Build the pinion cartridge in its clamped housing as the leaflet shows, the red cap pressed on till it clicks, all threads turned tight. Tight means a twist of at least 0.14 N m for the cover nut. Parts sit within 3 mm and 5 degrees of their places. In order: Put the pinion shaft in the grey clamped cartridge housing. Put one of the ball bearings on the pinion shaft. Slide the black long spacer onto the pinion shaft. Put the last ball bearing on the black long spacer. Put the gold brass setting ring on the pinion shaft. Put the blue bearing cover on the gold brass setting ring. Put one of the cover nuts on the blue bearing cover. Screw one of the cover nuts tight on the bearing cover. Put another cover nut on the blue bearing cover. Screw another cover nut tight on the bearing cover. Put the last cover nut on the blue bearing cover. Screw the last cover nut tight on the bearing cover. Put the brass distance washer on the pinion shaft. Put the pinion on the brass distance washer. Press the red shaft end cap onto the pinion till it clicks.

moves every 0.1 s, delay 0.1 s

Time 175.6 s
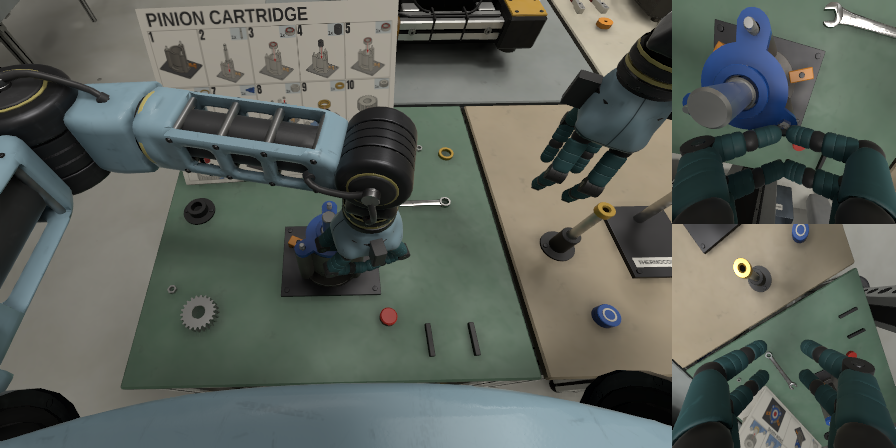C561 R570582312499600500451500413034t519475631i519525631m481525631r481475631e623546259 L508610295500600500599500517003t519509609i519490609m481494607r481505607e432554302

L498500500i500514489m500510492
hold
Lt500490492i500515488m500511491r500489491
hold
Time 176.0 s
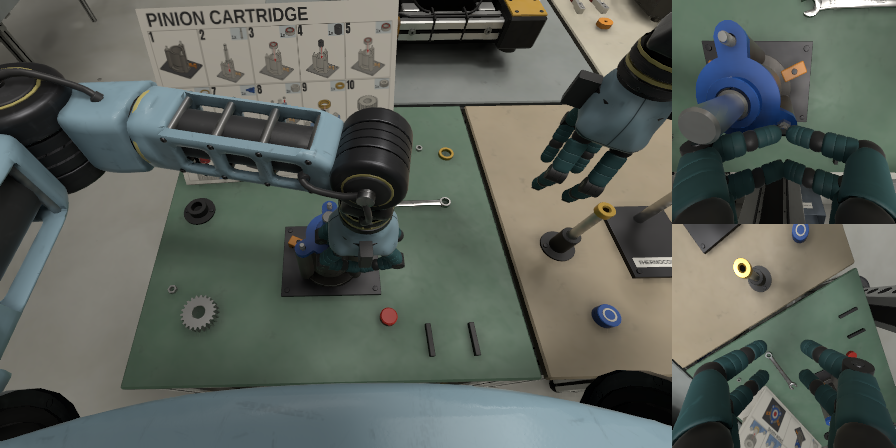C561 R570582312499600500451500413034t519475631i519525631m481525631r481475631e623546259 L507610295500600500600500501003t519509609i519490609m481495607r481505607e431554301

L500500500500498500500t500495496i500509494m500506495r500494495
L500500500500496500500t500501500i500500499m500499500r500501500
L502500501500483500500t500502500i500498500m500498500r500502500
L506500502500462500500t500505500i500495500m500496500r500504500
L508500503500443500500
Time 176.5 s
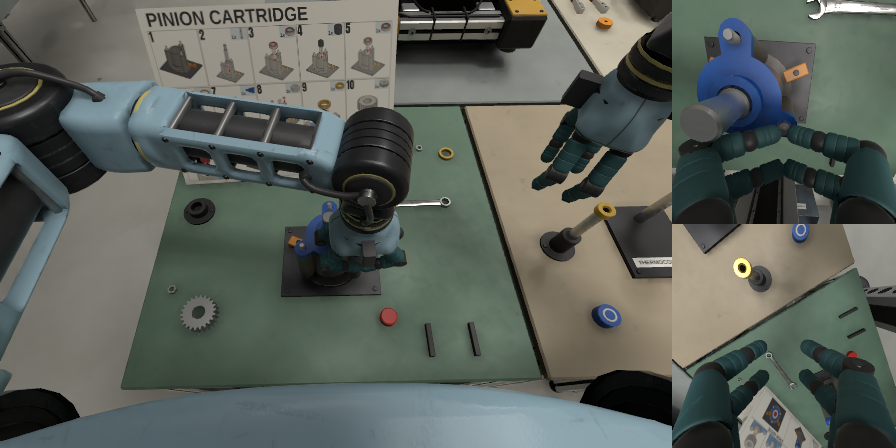C561 R570582312499600500451500413034t519475631i519525631m481525631r481475631e623546259 L508610295500600500599500511005t519510609i519489609m481493608r481507608e432554301

L509500504500433500500m500497500r500503500
L508500505500429500500i500499500m500496500r500505500
L507500507500428499500m500496501r500504501
L505499509500428499500r500504501
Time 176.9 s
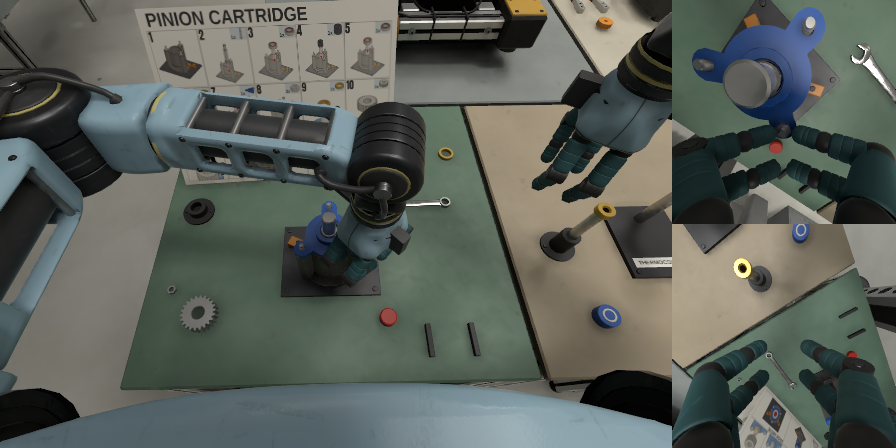C561 R570582312499600500451500413034t519475631i519525631m481525631r481475631e623545259 L510610296499600500573500568013t519514609i519485609m481489607r481510608e434555301

L502499510501428500500m500498501r500502501
L500499510500428500500m500499501
L498500510500428500500
L497500508500441500500
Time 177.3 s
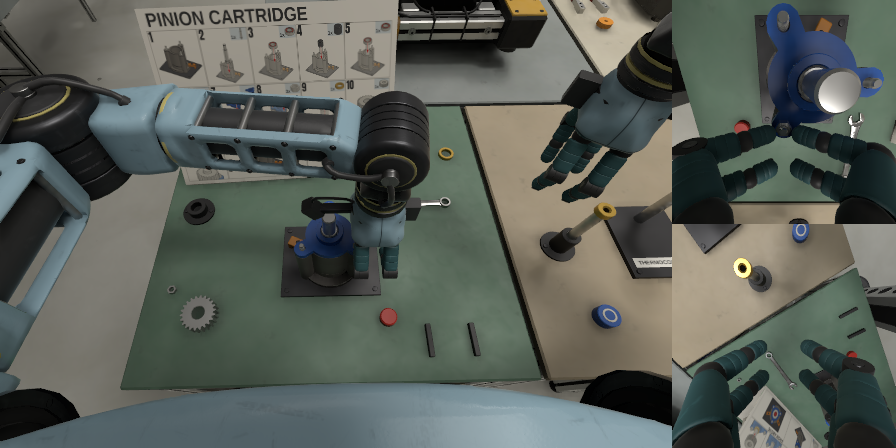C561 R570582312499600500451500413034t519475631i519525631m481525631r481475631e623545259 L512610300500600500489500599013t519514609i519485609m481486609r481514609e436556301

L497500505501462500500
hold
hold
hold
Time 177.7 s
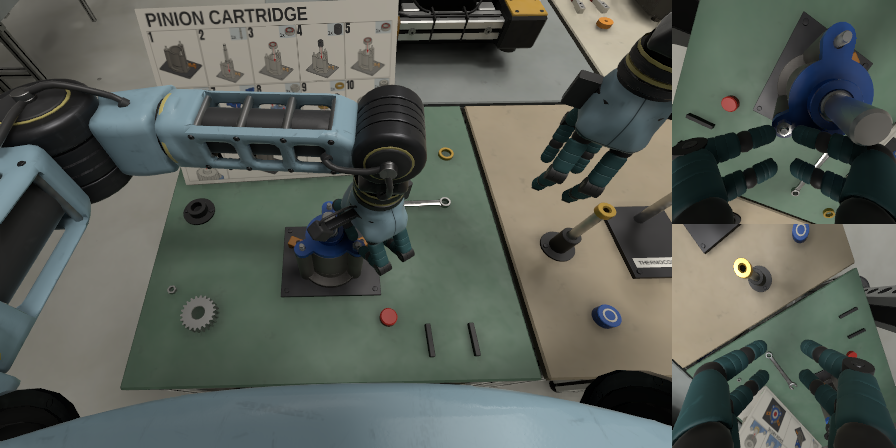C561 R570582312499600500451500413034t519475631i519525631m481525631r481475631e623545259 L511610302500600500448500586013t519514609i519485609m481486609r481514609e435557301

hold
L499499499500502500500t500495500i500505500m500505500r500495500
L499499499500504500500
L499499499500505500500t500495500i500505500m500505500
L500500498500505500500t500495500i500505500m500505500r500495500
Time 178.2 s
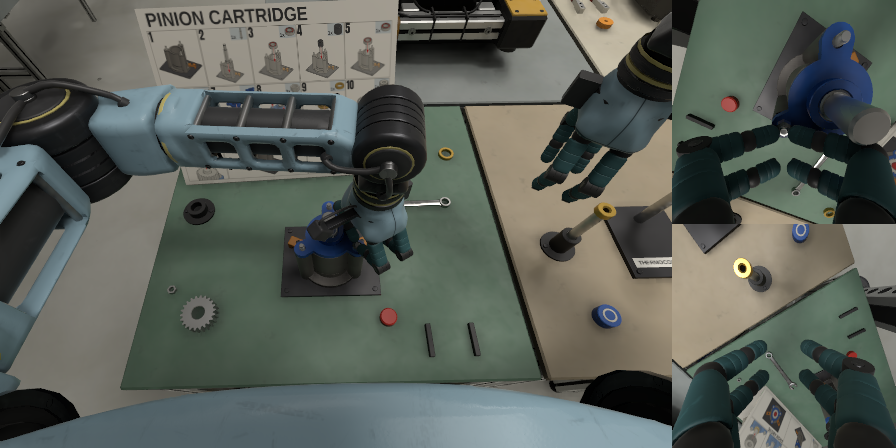C561 R570582312499600500451500413034t519475631i519525631m481525631r481475631e623545259 L511610302500600500449499586006t519511609i519488609m481489609r481511609e435557301

L500500498500505500500t500501500i500500499m500505500r500495500
L500501498500508500500t500500499i500501499m500502500r500497500
L500501495500523500500t500495496i500508494m500505495r500495495
L501500492500541500500m500506494r500495494
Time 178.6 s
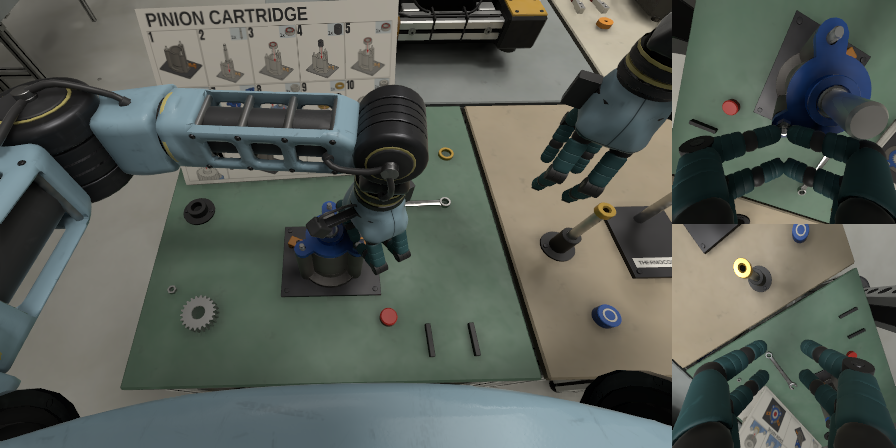C561 R570582312499600500451500413034t519475631i519525631m481525631r481475631e623545259 L512610302499600500457499590004t519510609i519490609m481493609r481507609e435557301

L500500490500555500500t500494496i500509494r500494494
L499500489500562500500m500506495
L497500489500564500500t500493496i500510494r500494496
L496500490499561500500i500511493m500507495r500493495
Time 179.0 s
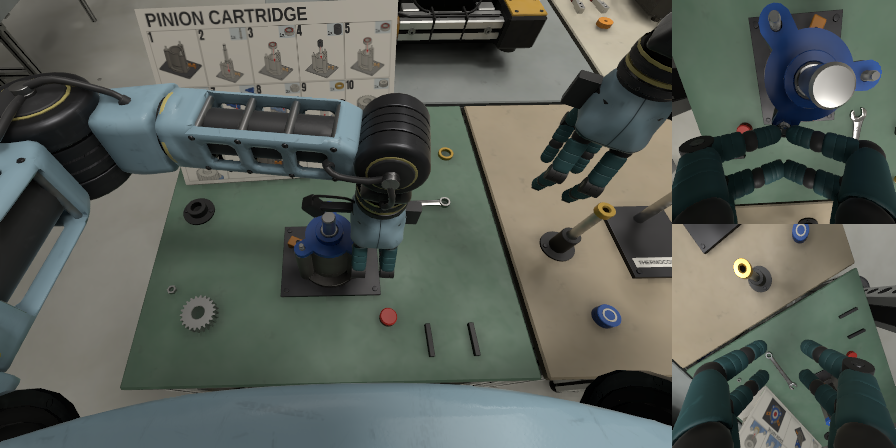C561 R570582312499600500451500413034t519475631i519525631m481525631r481475631e622545259 L512610299499600501516499599003t519509609i519490609m481494607r481506607e436556302

L496500493499543500500
L497500496500524500500t500493494i500512491m500508494r500493494
hold
Lt500492494i500513490m500509493r500492493
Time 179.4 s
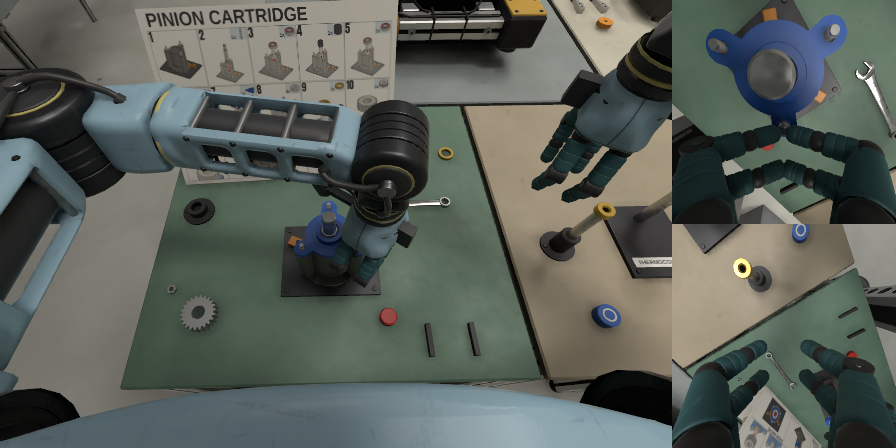C561 R570582312499600500451500413034t519475631i519525631m481525631r481475631e622545259 L511610297499600500559500581003t519509609i519490609m481495607r481505607e435555302

hold
Lt500491493i500514488m500509492r500491492
L499500500500499499500t500495497i500508495m500505497r500495497
L499500500500497499500t500501500i500501500m500499500r500500501
L500500502500485499500t500502500i500498500m500498500r500502500
L501500505500465500500t500505500i500495500m500496500r500504500
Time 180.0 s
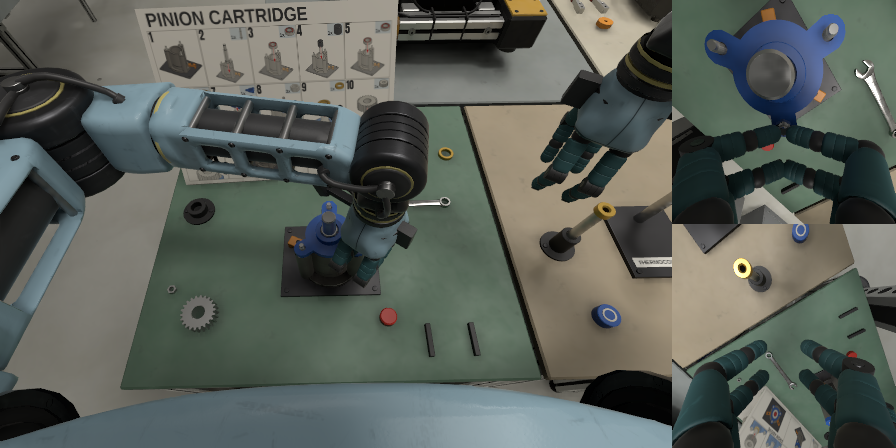C561 R570582312499600500451500413034t519475631i519525631m481525631r481475631e622545259 L511610297500600501558500581003t519509609i519490609m481494607r481506607e435555302

L502500508500448500500r500504499
L501500509500438500500
L500500509500435499500i500499500m500496501r500504501
L498500509500434499500m500496501
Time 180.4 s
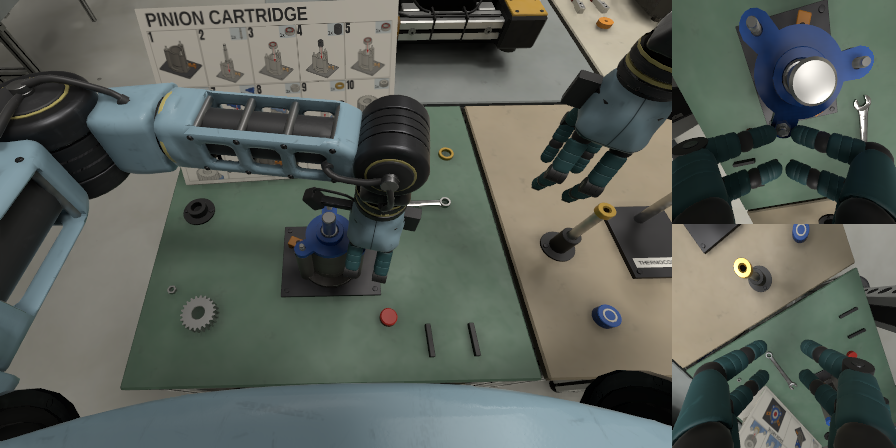C561 R570582312499600500451500413034t519475631i519525631m481525631r481475631e623545259 L512610299500600500514500599012t519514609i519485609m481491608r481510607e436556301

L497499507500445500500i500501500r500503502
L497499504500465500500r500502501
hold
Lm500499501
